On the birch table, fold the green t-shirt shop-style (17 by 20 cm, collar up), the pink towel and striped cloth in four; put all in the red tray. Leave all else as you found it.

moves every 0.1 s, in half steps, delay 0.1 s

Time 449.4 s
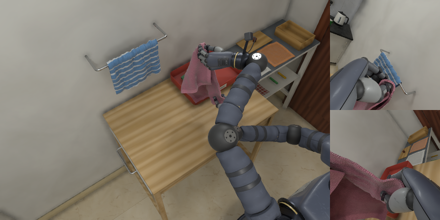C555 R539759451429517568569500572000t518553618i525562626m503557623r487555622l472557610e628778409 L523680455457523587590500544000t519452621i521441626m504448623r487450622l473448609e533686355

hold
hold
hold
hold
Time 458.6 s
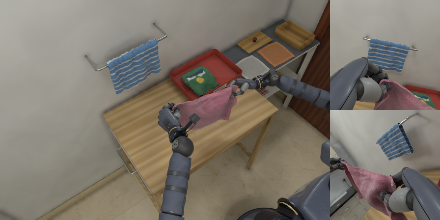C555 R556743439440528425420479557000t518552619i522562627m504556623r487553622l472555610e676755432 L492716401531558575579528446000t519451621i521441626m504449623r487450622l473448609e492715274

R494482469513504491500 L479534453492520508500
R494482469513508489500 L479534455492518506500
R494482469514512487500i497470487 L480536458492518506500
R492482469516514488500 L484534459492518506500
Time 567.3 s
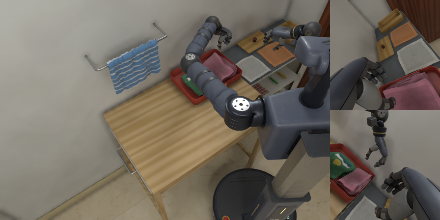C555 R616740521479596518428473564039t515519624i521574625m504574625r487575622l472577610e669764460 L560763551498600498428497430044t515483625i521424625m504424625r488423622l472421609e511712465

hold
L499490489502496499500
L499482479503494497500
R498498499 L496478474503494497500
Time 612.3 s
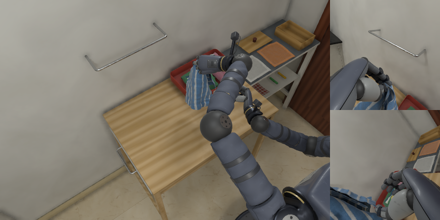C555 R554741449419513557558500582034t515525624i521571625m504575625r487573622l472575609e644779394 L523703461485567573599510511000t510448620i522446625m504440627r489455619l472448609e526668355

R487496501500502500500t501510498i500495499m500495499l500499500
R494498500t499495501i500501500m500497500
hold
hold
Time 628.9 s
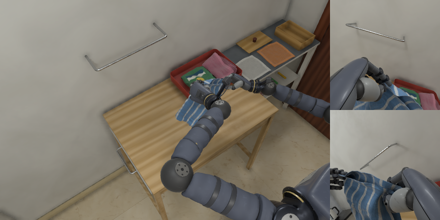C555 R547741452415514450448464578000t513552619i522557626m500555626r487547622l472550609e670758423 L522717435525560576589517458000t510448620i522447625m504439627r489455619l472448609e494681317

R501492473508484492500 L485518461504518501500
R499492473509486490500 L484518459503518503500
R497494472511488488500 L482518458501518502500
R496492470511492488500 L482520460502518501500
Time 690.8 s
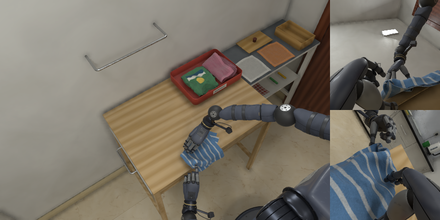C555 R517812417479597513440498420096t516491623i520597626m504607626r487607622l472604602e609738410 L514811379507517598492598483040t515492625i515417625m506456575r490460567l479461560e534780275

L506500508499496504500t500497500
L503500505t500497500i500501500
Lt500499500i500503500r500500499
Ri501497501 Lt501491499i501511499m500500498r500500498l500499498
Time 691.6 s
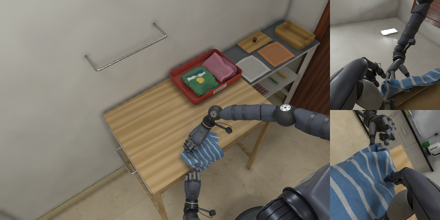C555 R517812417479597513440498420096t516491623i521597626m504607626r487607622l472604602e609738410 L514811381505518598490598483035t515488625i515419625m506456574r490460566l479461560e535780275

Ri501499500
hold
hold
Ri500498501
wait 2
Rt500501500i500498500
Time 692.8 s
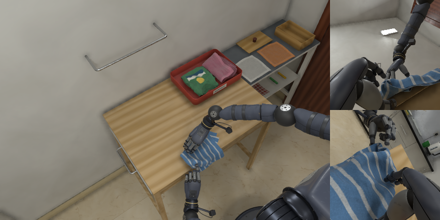C555 R517812417479597513440498420096t516492623i521598626m504607626r487607622l472604602e609738410 L514811381505518598490598483030t515484624i515422625m506456574r490460566l479461560e535780275

L498502501t501483497i502517497m500500498r500500498l500500498
Ri500501500 L498502501t500496500i500505500m499500500r499500500l499500500
Rt500501500 Lt500496500i500503500m499500500r499500500l500501500
Ri501499501 L499502502t499505501i499495501m500500501r500500501l500500501
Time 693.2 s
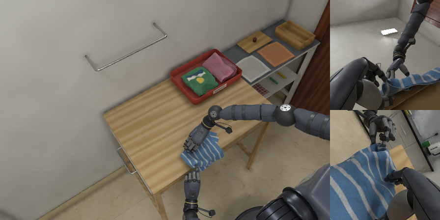C555 R517812417479597513440498420096t516492623i521599626m504607626r487607622l472604602e609738410 L514812381505518598490598483016t516475624i516431624m506457574r490460565l478461559e535780275

Lt499501501i499499501
Lt500496500i500504500
Lt500499500i499500500
Ri500499500 Lt500499500i500501500
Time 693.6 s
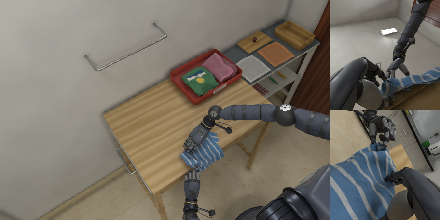C555 R517812417479597513440498420096t516492623i521599626m504607626r487607622l472604602e609738410 L514812381505518598490598483017t515476625i515431625m506457574r490460566l478461560e535780276

Ri500500499 Lt500498500i500501500
Lt501494499i501506499
Lt500499500i500501500
Lt500493499i500506499
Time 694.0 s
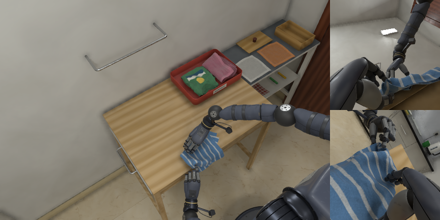C555 R517812417479597513440498420096t516492623i521600625m504607626r487607622l472604602e609738410 L514812381505518598490598483012t516472624i516433625m506457574r490460566l478461560e535780276

Ri501497501 Lt501480494i502519494m500500497r500500497l501500498
Ri501496502 Lt500501500i500499500m500500501r500500501l501500500
Ri500495502 Lt500504502i499495502m500500501r500500501
Lt500502501i500498501m500500501r500500501
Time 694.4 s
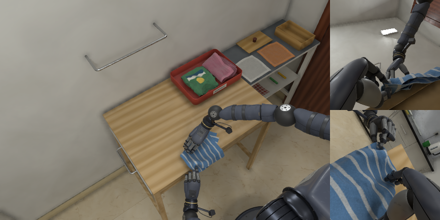C555 R517812417479597513440498420096t516492623i521599626m504607626r487607622l472604602e609738410 L514812381505518598490598483006t515468623i516437624m506457574r490460566l479461559e535780276

Lt502482494i503518494m500500497r500500497l500500498
Lt499501500i499499500m500500499r500500499l500500499
Ri501497500 Lt499504502i498493502m500500501r500500501l500500501
Lt500497500i500501500m500500501r500500501l500500501
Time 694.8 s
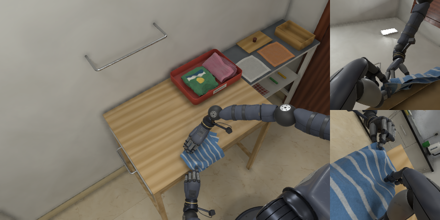C555 R517812417479597513440498420095t516492623i521597626m504607626r487607622l472604602e609738410 L514812381505518598490598483004t515466624i516438625m506456574r490460566l479461559e535780276

Ri501498500 Lt503477491i504521491m500500498r500499498l500500498
Lt505463480i507535481m500500497r500500497l501500497
Lt499505502i498493502m500500501r500500501l500500501
Ri500497501 Lt500493498i499505499m500500501r500500501l500500501
Lt502481492i503516493m500500498r500499498l500499499
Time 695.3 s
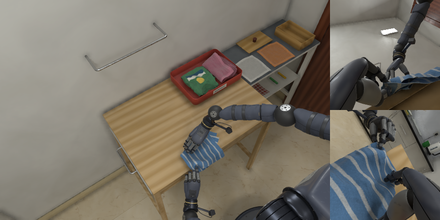C555 R517812417479597513440498420095t516492623i521597626m504607626r487607622l472604602e609738410 L514812381505518598490598483000t516459623i517444623m506457573r490460565l479461559e535780276

Ri500496501 Lt504468482i506530483r500500497
Lt504465479i505532480m500500497r500500497l501499497
Lt504465479i504533480m500500497r500500497l501499498
Lt505465479m500500497l500499498
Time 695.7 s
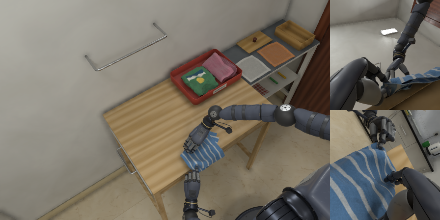C555 R517812417479597513440498420095t516492623i521597626m504607626r487607622l472604602e609738410 L514812381505518598490598483000t515458622i517444623m506456569r490459561l479460555e535780276

Rt501500500 Lt506464478i507534479m500500497r500500497l500500498
Lm500500497l500500498
Lm500500497r500499497l500499498
Lm500500497l500499498
Lm500499498
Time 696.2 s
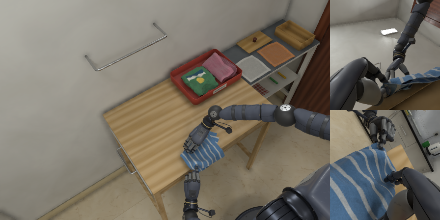C555 R517812417479597513440498420095t516491622i521597626m504607626r487607622l472604602e609738410 L514812381505518598490598483000t515458622i516444624m507455563r490458557l478458551e535780276

Lm500499498r499499499l500500499
hold
Lr499499499
Ri501497501 Lr500499499
hold
hold
Ri500498500
hold
Ri500499500
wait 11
Rt501500500
hold
hold
hold
hold
hold
hold
hold
Ri501497501
hold
hold
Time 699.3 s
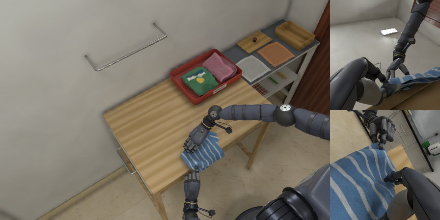C555 R517812417479597513440498420096t516491622i521597626m504607626r487607622l472604602e609738410 L514812381505518598490598483000t515458622i516444624m507455563r490457556l478458551e535780276

Ri500498500
Ri500499500
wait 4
R502488501498506499500
R502474501496512499500
R503466503494514498500t500498501i500503500
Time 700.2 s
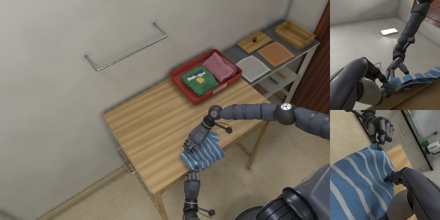C555 R517809417480597512437497423095t517491622i521596627m504607626r487607622l472604602e611737413 L514812381505518598490598483000t515458622i516444624m507455563r490457556l478458551e535780276

R504464501492516500500t499497501i500508498
R504468499490518499500t499497500i500508498
R507470498488520497500t499499500e523490525
R511472499488520497500i500503499e524494525
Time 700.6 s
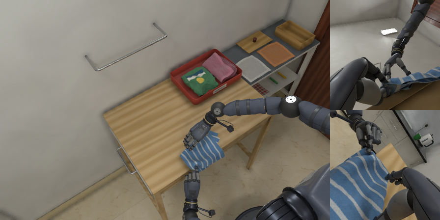C555 R518802417483598507426492433096t516488623i521605624m504607626r487607622l472604602e616734419 L514812381505518598490598483000t515458622i516444624m507455563r490457556l478458551e535780276

R513472499488522497500e530490527
R518472503488522497500
R524474502488522497500
R529476501488524499500
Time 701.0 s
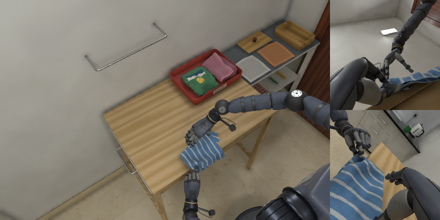C555 R523796417486599502416489447096t515488623i521605624m504607626r487607622l472604602e623730425 L514812381505518598490598483000t515458622i516444624m507455563r490457556l478458551e535780276

R533476500488524499500i500501500m500499500
R535480499487524501500
R535484499489524501500t500501500i500499500r501498500l500499501
R535490499489524503500m500498500
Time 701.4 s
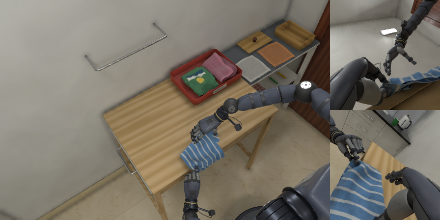C555 R529793416485599497409485462096t515488623i521605624m504606626r487606622l472604602e633724432 L514812381505518598490598483000t515458622i516444624m507455563r490457556l478458551e535780276

R535492499490524508500t500502501i500498501m500497500r500498500l500498501
R536498497491522510500r500499500
R536500491491520512500t500502501i500498501m500498500r500498500e519438513
R533504484493514513500l500501500
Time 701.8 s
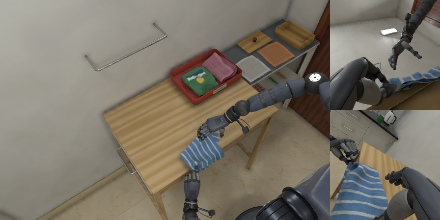C555 R536792415477597493405476479096t516490624i521604625m504603626r488604622l472600605e640715436 L514812381505518598490598483000t515458622i516444624m507455563r490457556l478458551e535780276

R531502494495512513500e459386483
R530502504497514512500t499502500i500498500m500498499r500498500e466418481
R537506501498516516500t500507502m500499500e490460491
R544508499498518522500t500502500m500498500r500498500e510490503
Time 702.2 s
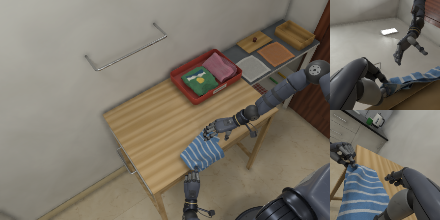C555 R542792414466594493407465489092t515494625i521601625m504601625r488602622l472601604e633697433 L514812381505518598491598483000t515458622i516444624m507455563r490457556l478458551e535780276

R548512498500518525500t500505501i500498501m500498501l500499501e531518514
R545510493501516527500t500511502i500494502m500496501r500498500l500498501e550546523
R540512488503516528500t500501500i500498500m500499500e561564526
R538512489503516530500t500509501i500494501m500498500r500497500l500498501e563578521 Le495496503
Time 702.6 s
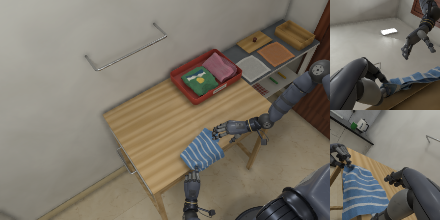C555 R551794413448585500415448500081t515502626i521596627m504599626r488600622l473598606e643705437 L514812381505518598490598483000t515458622i516444624m507455563r490457556l478458551e535780276

R534514488503516530500t500495498i500501499m500501499e561590512
R531514485504514532500t500508501i500496501m500496500r500497500l499500500e561592506
R527516484504514532500t500494499i500503499m500498500e553596495
R527522482504514532500t500502500i500500499r500498500l500499500e549600486
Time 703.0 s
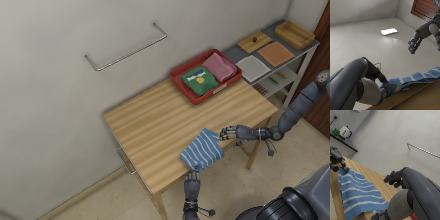C555 R557796411430571509429430507077t515504626i521595627m504596626r488597622l472596607e655724438 L514812381505518598490598483000t515458622i516444624m507455563r490457556l478458551e534780275

R525526482506512533500t500515500i500494501m500496500e545602477
R525528482506512531500t500499499i500498500m500497500r500498500l499500500e539598469
R523532483504514530500t500501500i500498500l499502499e531592463
R521532485504514530500t500509499i500493499m500495499r500497500l499501500e522588456
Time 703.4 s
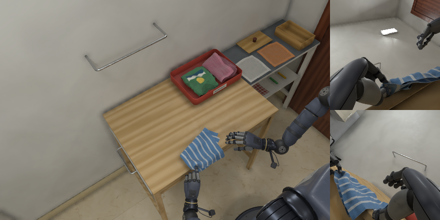C555 R562802407418553519447415510072t515506626i521592627m504593626r488595622l473593608e664745432 L514812381505518598490598483000t515458622i516444624m507455563r490457556l478458551e534780275

R517534484505512528500t500495499i500500499m500499500e507578456
R514532487503512528500t500500499i500501500m500498500r500498500l500501500
R507530489504510526500t500491499i500503499m500501500
R502528492504510524500t500497499i500499499m500499500r500498500l500499501
